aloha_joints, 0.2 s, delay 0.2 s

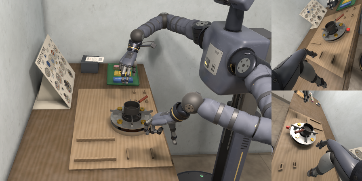R joints 74 75 -80 124 86 -51 -3, 447 -229 1022, 0 1 -100, 63 77 0, 88, tips 15 -5 124, 24 98 125, 6 98 125, -10 41 65, -21 40 59. L joints 27 75 -27 124 84 -61 -7, 438 274 1022, 0 0 -100, -70 72 0, 96, tips 15 9 124, 23 -102 126, 6 -104 125, -10 -40 66, -22 -39 59. Torso joints 755. Base. Camera 798 1145 1732, -24 -84 -48, -97 24 5
[0.468, 1.313, -0.475, 2.161, 1.458, -1.063, -0.118, 1.00, 0.015, 0.009, 0.124, 0.023, -0.102, 0.126, 0.006, -0.104, 0.125, -0.010, -0.040, 0.066, -0.022, -0.039, 0.059, 1.298, 1.310, -1.398, 2.156, 1.503, -0.884, -0.056, 0.91, 0.015, -0.005, 0.124, 0.024, 0.098, 0.125, 0.006, 0.098, 0.125, -0.010, 0.041, 0.065, -0.021, 0.040, 0.059, 0.755, 0.000, 0.000, 0.000]

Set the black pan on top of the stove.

[0.468, 1.313, -0.475, 2.160, 1.457, -1.063, -0.118, 1.00, 0.015, 0.010, 0.124, 0.023, -0.104, 0.125, 0.006, -0.104, 0.125, -0.010, -0.040, 0.066, -0.021, -0.040, 0.059, 1.267, 1.458, -1.380, 2.148, 1.574, -0.853, -0.148, 0.91, 0.015, -0.005, 0.124, 0.024, 0.098, 0.125, 0.006, 0.098, 0.125, -0.010, 0.041, 0.066, -0.021, 0.039, 0.059, 0.755, 0.000, 0.000, 0.000]
